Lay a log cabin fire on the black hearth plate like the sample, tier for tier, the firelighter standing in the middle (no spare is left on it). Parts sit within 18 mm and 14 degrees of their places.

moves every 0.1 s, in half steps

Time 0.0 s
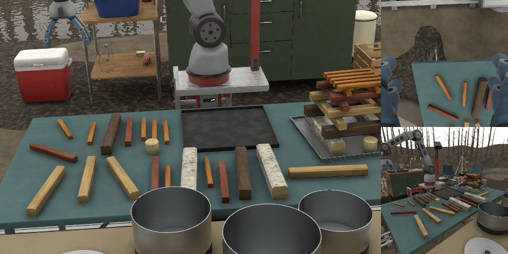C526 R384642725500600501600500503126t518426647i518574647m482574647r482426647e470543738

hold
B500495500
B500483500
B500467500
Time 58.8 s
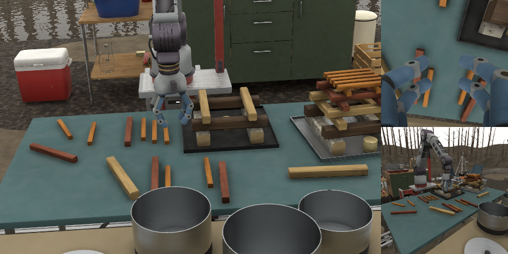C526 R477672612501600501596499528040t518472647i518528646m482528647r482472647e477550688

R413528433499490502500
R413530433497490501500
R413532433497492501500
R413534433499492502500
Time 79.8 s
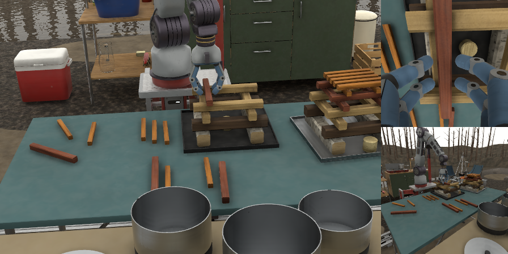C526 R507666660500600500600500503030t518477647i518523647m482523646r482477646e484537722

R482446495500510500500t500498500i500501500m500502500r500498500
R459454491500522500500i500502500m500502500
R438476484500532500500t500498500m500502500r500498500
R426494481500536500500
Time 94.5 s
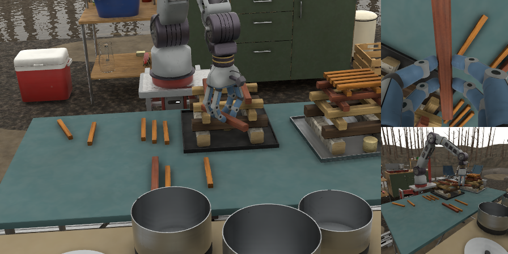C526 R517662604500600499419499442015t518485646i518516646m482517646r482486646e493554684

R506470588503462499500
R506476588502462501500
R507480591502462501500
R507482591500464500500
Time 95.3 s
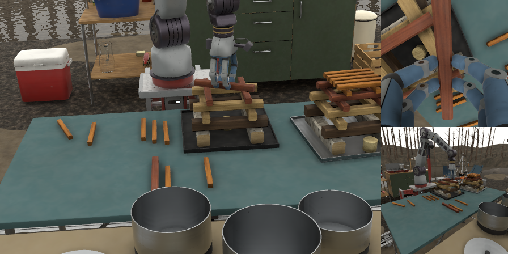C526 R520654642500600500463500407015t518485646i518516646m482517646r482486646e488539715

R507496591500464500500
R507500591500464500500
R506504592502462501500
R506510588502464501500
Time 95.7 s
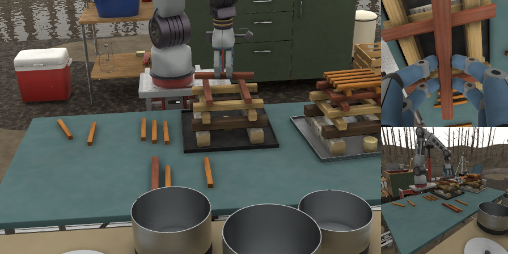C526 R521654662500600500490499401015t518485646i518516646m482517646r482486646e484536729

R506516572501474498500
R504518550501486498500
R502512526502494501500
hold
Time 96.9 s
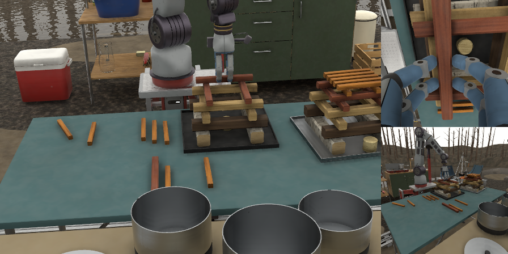C526 R522662674500600500501500400018t518483646i518517647m482518646r482484647e484535732

Ri500501500m500501500r500500499
Rt500497500i500503500m500503500r500497500
Rt500494500i500506500m500506500r500492500
Rt500495500i500505500m500505500
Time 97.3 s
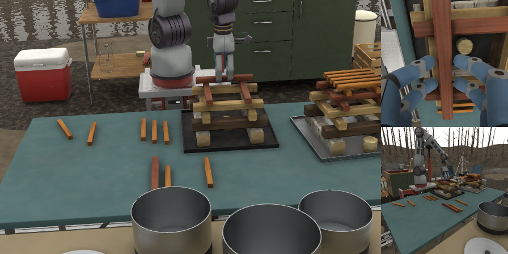C526 R522662674500600500501500400026t518479646i518521647m482522646r482480647e483535732

Ri500503500m500502500r500495500
R498496499
R492474489500504500500
R483456472500510500500i500499500m500499500r500501500
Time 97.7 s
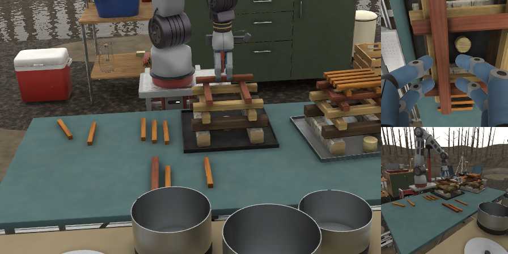C526 R520658672500600500499500400030t518478646i518523647m482523647r482477647e483535733

R466466449500522500500
R453488428500534500500
R447502418500540500500
R447506418499540502500
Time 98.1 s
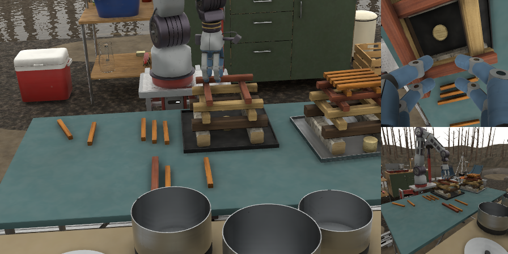C526 R511656657501600501474501403029t518478646i518522647m482523646r482478647e482536728

R447510418499538502500
R446510420499538502500
R446514420499540502500
R449514419499540502500
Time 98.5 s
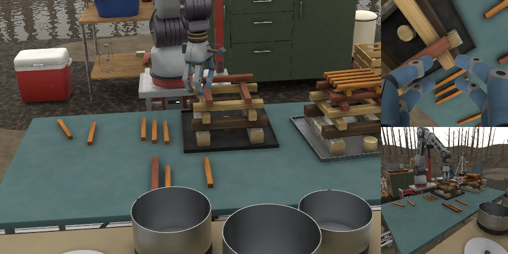C526 R499658640500600501447501415029t518478646i518522647m482523646r482478647e483538715

R449516419500538500500
R448518421498538499500
R446522420497540501500
R448522421499540502500
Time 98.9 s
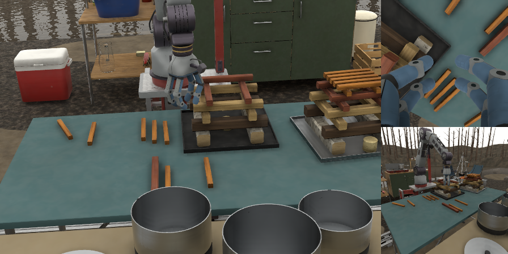C526 R488663622500600500425501434029t518478646i518522647m482523646r482478647e481544700

R448524421499538502500
R450528422499538502500
R450532422499538502500
R451534424500540500500
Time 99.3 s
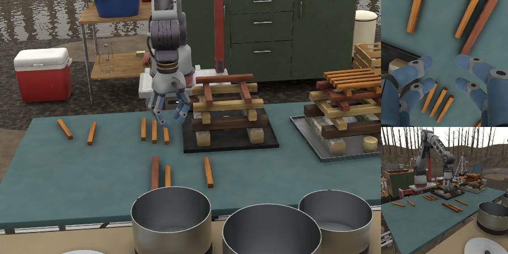C526 R477669605500600501409500458029t518478646i518522647m482523646r482478647e477552685

R451540427498540499500
R455548429497538501500
R458556435499538502500
R465564444500536500500
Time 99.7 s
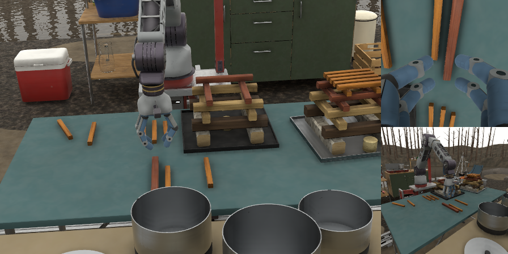C526 R468680591500600501401500486029t518478646i518522647m482523646r482478647e472563671

R475564463498528499500
R487554479497516501500
R495530493499508502500
hold
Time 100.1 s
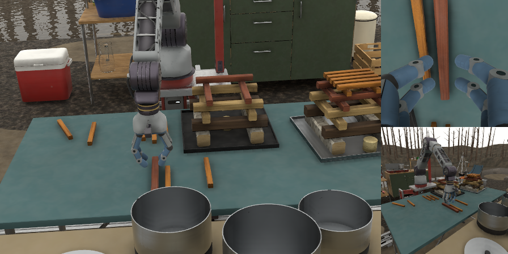C526 R465689587500600501400500497029t518478646i518522647m482523646r482478647e470571663

hold
hold
R501524498500498500500
R501548498
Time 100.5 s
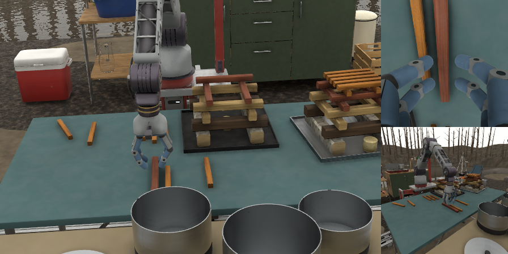C526 R465692587500600501400500496029t518478646i518522647m482523646r482478647e470572663

R501552498
R500536500t500501500i500498500m500499500r500502500
R500526500t500505500i500495500m500495500r500505500
R500514500i500495500r500505500
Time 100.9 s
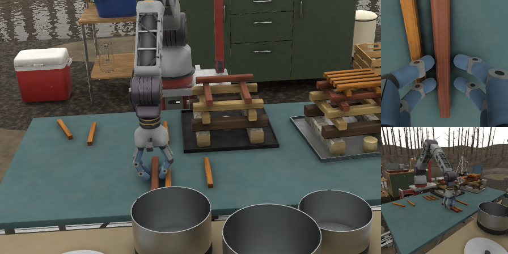C526 R465700587500600500400500496023t518480646i518520647m482521647r482480647e470576659

Rt500505500i500495500m500495500r500505500
Rt500505500i500495500m500495500r500505500
Rt500501499i500497499m500498499r500503499
Rt500506497i500490496m500491496r500509496
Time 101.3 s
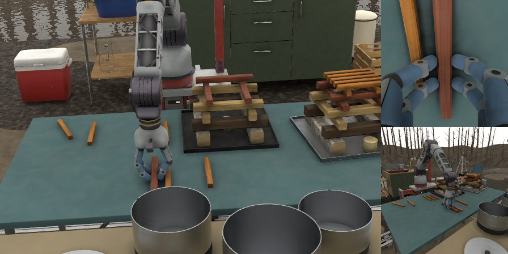C526 R465700587500600500400500496018t518483646i518517647m482517646r482484647e470577659

Rt500510495i500484493m500485493r500515493
Rt500512495i500483492m500483493r500517492
R500494500500498500500t500511496i500483493r500516493
R503466504500494500500r500516494
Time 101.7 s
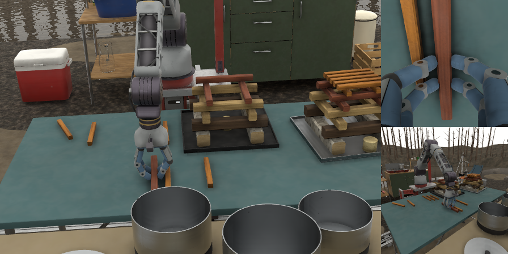C526 R465699587500600501400500495015t518484646i518515646m482516645r482485646e470576659

R509436509500490500500
R521426521500478500500
R532436534500466500500
R541444541500462500500
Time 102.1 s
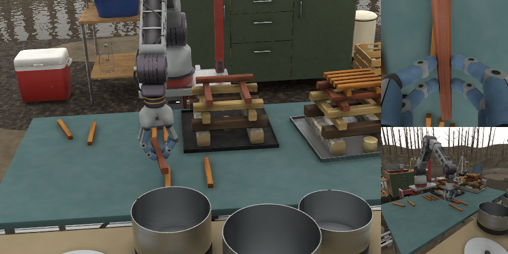C526 R470684592500600500403500477015t518484646i518515646m482516645r482485646e472567667

R545450546500462500500
R547454547500460500500
R546454549500460500500
R548458550501460498500
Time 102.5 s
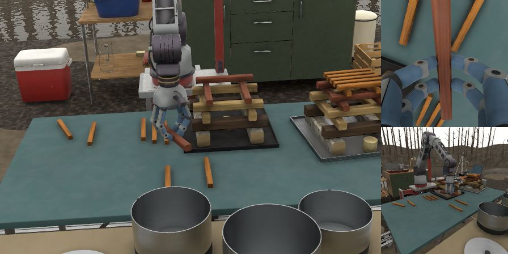C526 R480675602500600499414499449015t518484646i518515646m482516645r482485646e477557678

R549460552501462498500
R551464552502462501500
R551464552502462501500
R550466553500460500500
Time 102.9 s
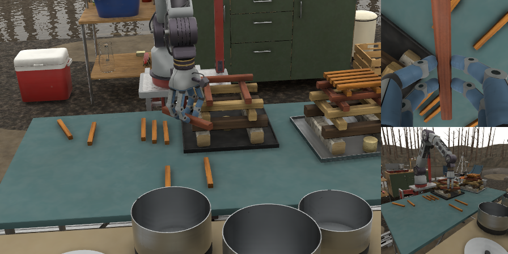C526 R491667614500600500432500427015t518484646i518515646m482516645r482485646e482550689

R550464553501460498500
R552468554501462498500
R552470554500462500500
R552470554500460500500
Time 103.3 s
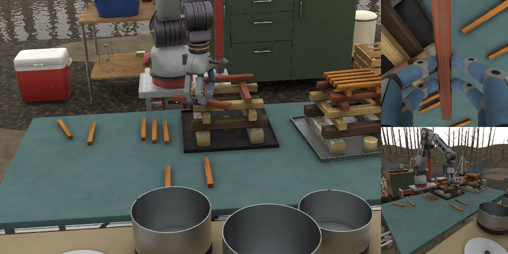C526 R502660625500600499456499410015t518484646i518515646m482516645r482485646e485544700

R552474554503460499500
R554476555503462499500
R556480556500462500500
R556484556500462500500
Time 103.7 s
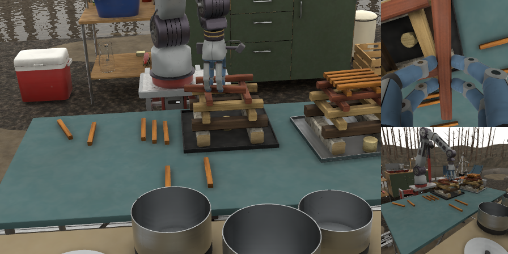C526 R514655637500600499484499401015t518484646i518515646m482516645r482485646e487540711

R554492555500462500500
R543508547501472498500
R532522534501482498500
R516520516
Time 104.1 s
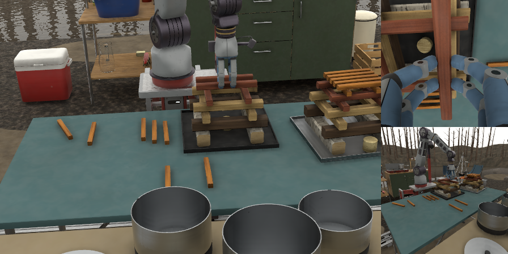C526 R522657646500600500503500400015t518484646i518515646m482516645r482485646e489539716

R506506506
hold
hold
R500512500
R501524498t500508497i500488495m500489496r500512495
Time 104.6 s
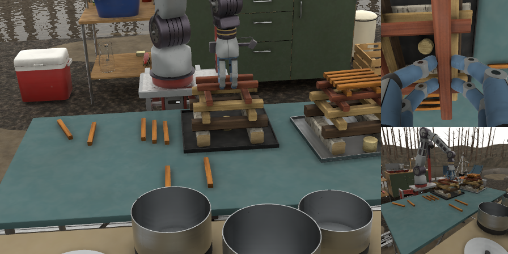C526 R523658647500600500502500400015t518484646i518515646m482516645r482485646e489539715

R501524498t500503499i500496499m500496499r500504499
R500516500t500499500i500501500m500501500r500499500
hold
Rt500499500r500499500
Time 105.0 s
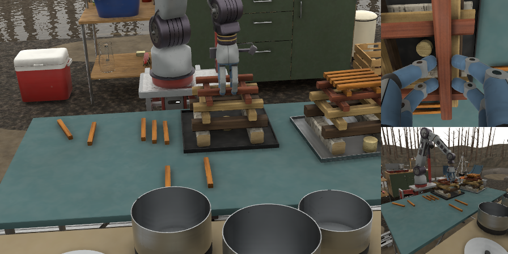C526 R523662646500600500502500400018t518483646i518517646m482517646r482483646e491540713

Rt500499500i500501500m500501500
Rt500497500i500503500m500503500r500497500
Rt500496500i500504500m500504500r500496500
Rt500497500m500503500
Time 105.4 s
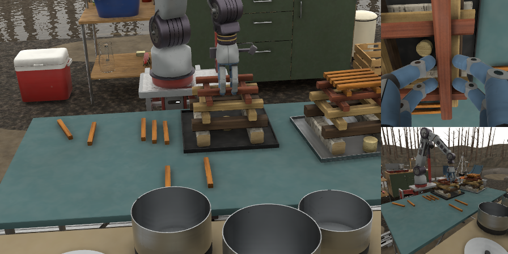C526 R523662646500600500502500400023t518480646i518519646m482520646r482481646e491540713

R498494499t500498500i500503500r500497500
R496466500500496500500m500501500r500498500
R487436502500490500500
R459434507500480500500m500501500
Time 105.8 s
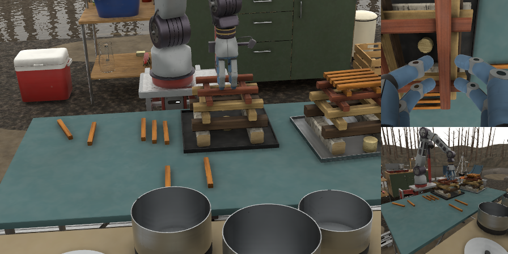C526 R521655647500600500506500400028t518478646i518522646m482522646r482478646e488538717

R429454508502470501500m500501501
R407480510502464501500
R402500512499462502500
R401512513499462502500
